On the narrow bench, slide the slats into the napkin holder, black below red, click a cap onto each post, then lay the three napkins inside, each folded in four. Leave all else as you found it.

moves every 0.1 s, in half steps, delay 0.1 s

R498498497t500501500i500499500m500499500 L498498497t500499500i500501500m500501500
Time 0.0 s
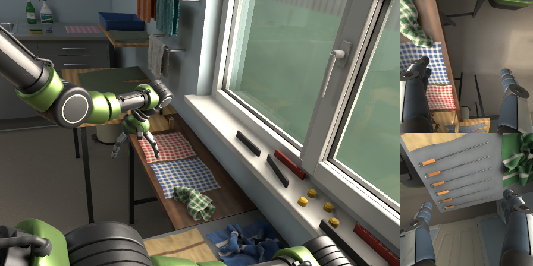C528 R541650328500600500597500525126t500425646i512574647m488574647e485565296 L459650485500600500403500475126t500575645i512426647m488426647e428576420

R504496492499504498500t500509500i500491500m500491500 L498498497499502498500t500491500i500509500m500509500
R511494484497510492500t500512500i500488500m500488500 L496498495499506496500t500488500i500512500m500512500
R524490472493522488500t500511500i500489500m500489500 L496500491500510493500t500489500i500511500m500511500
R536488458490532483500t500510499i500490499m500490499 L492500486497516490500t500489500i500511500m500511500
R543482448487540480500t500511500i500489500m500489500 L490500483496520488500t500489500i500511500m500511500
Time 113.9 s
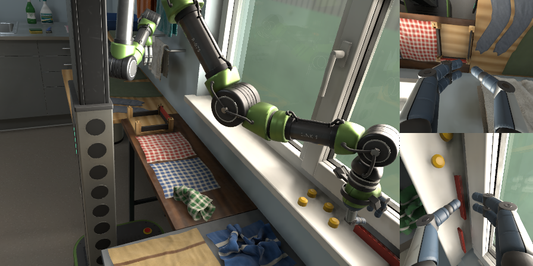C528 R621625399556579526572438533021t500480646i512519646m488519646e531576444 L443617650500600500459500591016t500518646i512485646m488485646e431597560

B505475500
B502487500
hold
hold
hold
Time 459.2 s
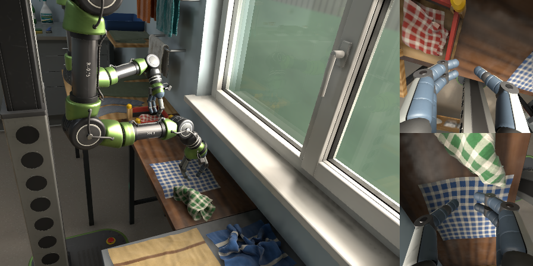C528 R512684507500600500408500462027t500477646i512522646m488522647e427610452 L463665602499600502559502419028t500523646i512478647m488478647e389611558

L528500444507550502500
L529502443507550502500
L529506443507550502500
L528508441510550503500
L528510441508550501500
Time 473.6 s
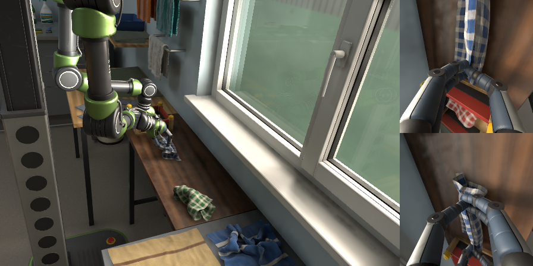C528 R481688561545587519420549465000t500497644i512501645m488506646e438611466 L464688597546586521422551464000t500506645i512497647m488497646e378610552

R466528485502500493500 L467528482
R472522486 L472522486500500497500
R477516490502500496500 L477516490
R485510494 L485510494
hold
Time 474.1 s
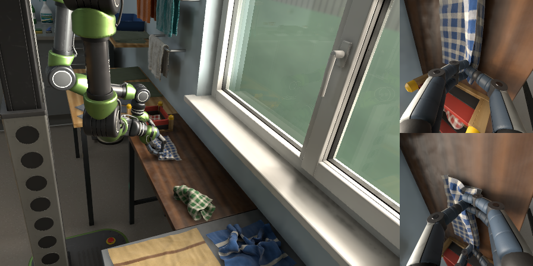C528 R475693558548585521422552466000t500497644i512501645m488506646e437610467 L458693594548585522423553464000t500506645i512497647m488497646e373609550

hold
hold
hold
R495500496500500503500 L496498498
R491498494498498507500 L491498494500500503500
R484498492496498511500 L484496492499500506500
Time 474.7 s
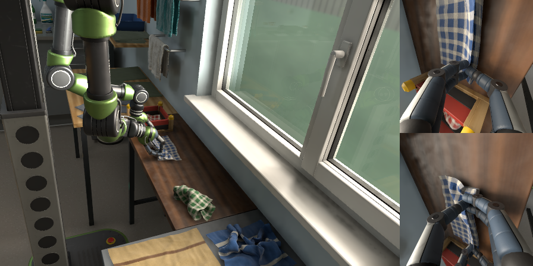C528 R474694558548585521422552466000t500497644i512501645m488506646e437610467 L457694594548585522423553464000t500506645i512497647m488497646e372609549

R480498490495498514500 L479496488498500507500
R476498488492500516500 L475496486496500508500
R475500486493500518500 L475498486496500508500
R474500489493500518500 L475500486
R477500490493498518500 L476502488498500507500
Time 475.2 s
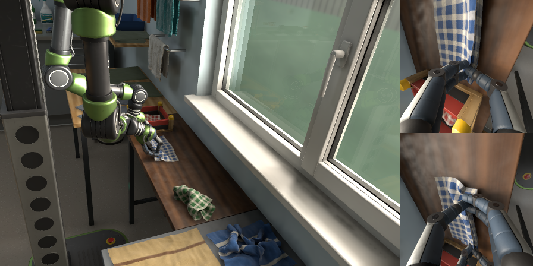C528 R469694556539590517417543464000t500497644i512501645m488506646e437611464 L453693592544588520420548463000t500506645i512497647m488497646e371608548

R481500492494498515500 L480502490
R486500491496500511500 L484502492498500504500
hold
R495500496
R496500498498500501500
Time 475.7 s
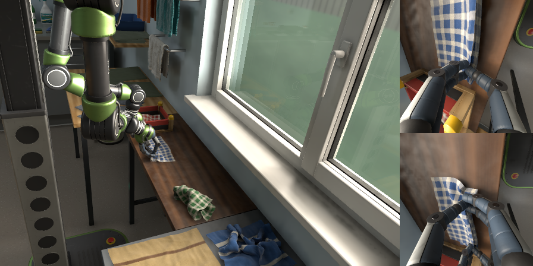C528 R466694555532594514414535462000t500497644i512501645m488506646e437611462 L450694590541589519419545463000t500506645i512497647m488497646e369608547

hold
hold
hold
R506488501 L504488502502500499500
R512478503 L511476504
R520462507 L519460508504500495500
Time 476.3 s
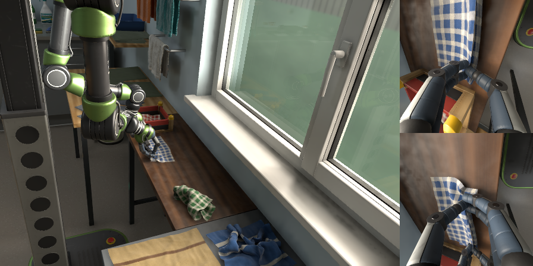C528 R466694555531594514414534462000t500497644i512501645m488506646e437611462 L450694591541589519419545463000t500506645i512497647m488497646e369608547

R528450511 L526450511502502493500
R534440515 L531442512504502492500
R536436515 L535438514502500493500
R539436516 L538438514502500493500
R540438517 L540440517502500493500
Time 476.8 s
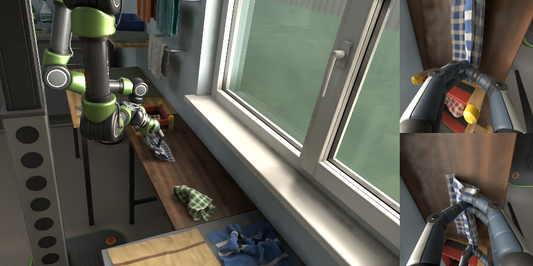C528 R471685557531594514414534462000t500497644i512501645m488506646e437611461 L455685593545587521421549464000t500506645i512497647m488497646e370608548

R543442518500500497500 L542442519
R544444519502500496500 L544444519502500496500
R547446522 L548446521
R550450523502500496500 L550450520
R552454523502500496500 L554454522500500500500
